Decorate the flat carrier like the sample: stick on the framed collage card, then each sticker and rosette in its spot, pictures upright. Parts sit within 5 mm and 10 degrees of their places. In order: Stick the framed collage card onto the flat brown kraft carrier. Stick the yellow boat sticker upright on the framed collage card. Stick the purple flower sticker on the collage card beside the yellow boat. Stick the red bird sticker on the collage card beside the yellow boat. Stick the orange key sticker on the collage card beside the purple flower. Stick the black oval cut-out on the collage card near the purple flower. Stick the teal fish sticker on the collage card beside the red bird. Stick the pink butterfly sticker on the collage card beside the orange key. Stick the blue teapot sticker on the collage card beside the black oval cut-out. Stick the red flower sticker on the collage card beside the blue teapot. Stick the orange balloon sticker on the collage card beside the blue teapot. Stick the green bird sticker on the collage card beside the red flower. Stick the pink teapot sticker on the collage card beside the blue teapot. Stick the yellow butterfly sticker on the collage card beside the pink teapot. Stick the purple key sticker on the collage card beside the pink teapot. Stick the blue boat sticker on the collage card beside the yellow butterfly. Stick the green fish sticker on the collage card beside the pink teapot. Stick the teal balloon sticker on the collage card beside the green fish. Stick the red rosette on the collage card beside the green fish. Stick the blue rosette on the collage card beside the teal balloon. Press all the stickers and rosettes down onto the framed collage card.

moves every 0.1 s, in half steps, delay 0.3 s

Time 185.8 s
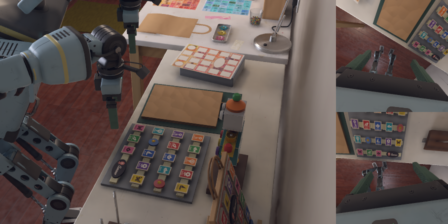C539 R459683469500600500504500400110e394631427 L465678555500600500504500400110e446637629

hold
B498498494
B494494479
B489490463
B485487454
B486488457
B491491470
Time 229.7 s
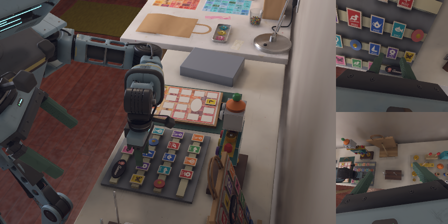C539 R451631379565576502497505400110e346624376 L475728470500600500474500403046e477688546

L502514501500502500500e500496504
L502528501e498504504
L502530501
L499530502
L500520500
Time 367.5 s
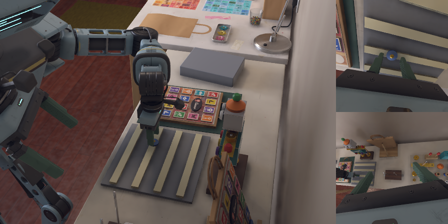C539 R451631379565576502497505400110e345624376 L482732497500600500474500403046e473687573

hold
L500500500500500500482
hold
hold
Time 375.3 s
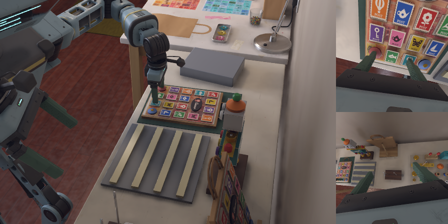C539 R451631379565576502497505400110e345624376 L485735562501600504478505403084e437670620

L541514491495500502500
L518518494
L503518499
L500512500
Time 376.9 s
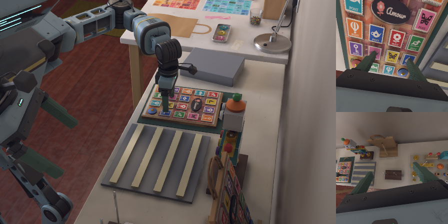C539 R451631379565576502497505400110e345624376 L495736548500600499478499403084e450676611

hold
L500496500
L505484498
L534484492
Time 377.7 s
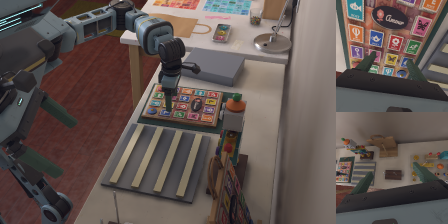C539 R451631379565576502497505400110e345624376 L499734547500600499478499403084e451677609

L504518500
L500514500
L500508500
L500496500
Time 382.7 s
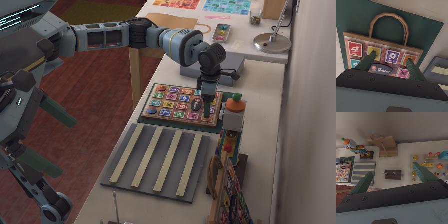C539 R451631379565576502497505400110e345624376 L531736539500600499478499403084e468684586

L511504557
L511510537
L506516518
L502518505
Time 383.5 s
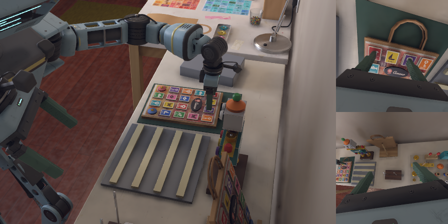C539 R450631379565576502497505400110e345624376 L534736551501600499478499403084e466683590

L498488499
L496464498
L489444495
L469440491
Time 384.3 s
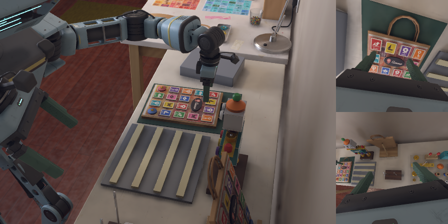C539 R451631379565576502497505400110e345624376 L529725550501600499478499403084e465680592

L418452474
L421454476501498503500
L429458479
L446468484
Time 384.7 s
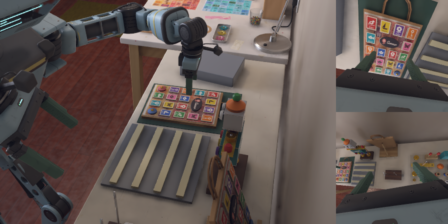C539 R451631379565576502497505400110e346624376 L513714545501600499477500403084e461676599

L465480490
L485492494
L496498498
hold
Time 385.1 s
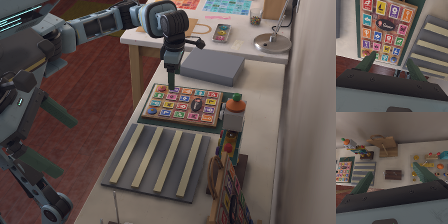C539 R451631379565576502497505400110e346624376 L499706541500600500478500402084e458674602

hold
hold
hold
hold
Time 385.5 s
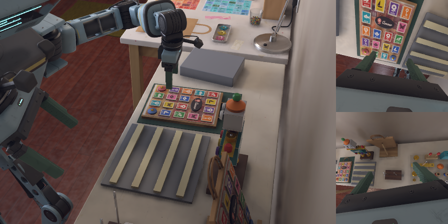C539 R451631379565576502497505400110e346624376 L498705540500600500478500402084e458674602

hold
hold
hold
hold
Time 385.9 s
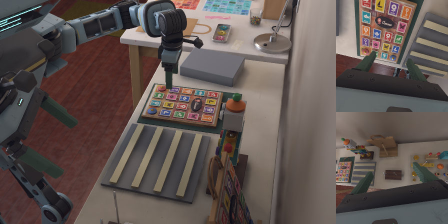C539 R451631379565576502497505400110e346624376 L498705540500600500478500402084e458674602

done
